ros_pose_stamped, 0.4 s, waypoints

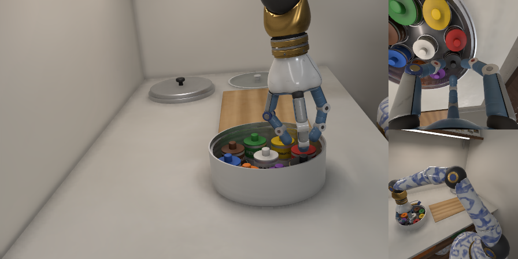R 460 348 88, -9 5 -99, -86 50 11, 35, tips 0 -25 146, 22 13 146, -22 13 146. Base. Camera 547 1025 388, 13 -92 -37, -99 -10 -10
pose: {position: {x: 0.4597, y: 0.3476, z: 0.0884}, orientation: {x: 0.499, y: -0.865, z: -0.046, w: 0.027}}
gripper: {position: 0.0349}
thumb: {thumb_x: 0.0000, thumb_y: -0.0255, thumb_z: 0.1460}
index: {index_x: 0.0222, index_y: 0.0126, index_z: 0.1462}
middle: {middle_x: -0.0220, middle_y: 0.0126, middle_z: 0.1464}
base: {forward: 0.0000, left: 0.0000, turn_left: 0.000}

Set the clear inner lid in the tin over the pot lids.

pose: {position: {x: 0.4706, y: 0.1932, z: 0.0987}, orientation: {x: 0.424, y: -0.905, z: -0.035, w: 0.025}}
gripper: {position: 0.0384}
thumb: {thumb_x: 0.0000, thumb_y: -0.0273, thumb_z: 0.1464}
index: {index_x: 0.0234, index_y: 0.0133, index_z: 0.1462}
middle: {middle_x: -0.0232, middle_y: 0.0133, middle_z: 0.1464}
base: {forward: 0.0000, left: 0.0001, turn_left: 0.000}
